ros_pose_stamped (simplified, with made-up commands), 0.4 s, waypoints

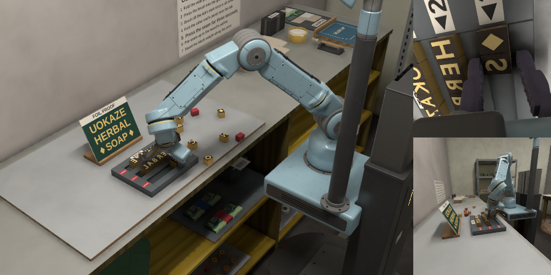R 419 397 57, 14 -34 -93, -99 -1 -15, 33. Camera -496 1366 1064, 51 -64 -57, -78 -62 0
pose: {position: {x: 0.4185, y: 0.3971, z: 0.0567}, orientation: {x: 0.690, y: -0.700, z: 0.172, w: 0.069}}
gripper: {position: 0.0330}

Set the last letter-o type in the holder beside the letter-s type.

pose: {position: {x: 0.4148, y: 0.3924, z: 0.0747}, orientation: {x: 0.724, y: -0.668, z: 0.159, w: 0.070}}
gripper: {position: 0.0370}
